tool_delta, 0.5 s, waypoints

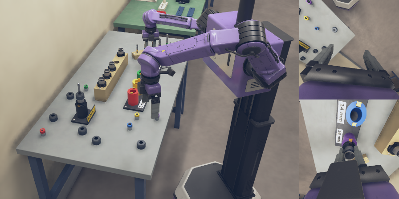R 18 991 1838, 0 100 0, -99 0 -14, 32. L 13 804 1033, 0 100 0, 33 0 -94, 94. Base. Camera 1125, 1 60 80, 100 -1 0

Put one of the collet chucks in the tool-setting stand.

R502500511500500501490 L500501500 B500500500
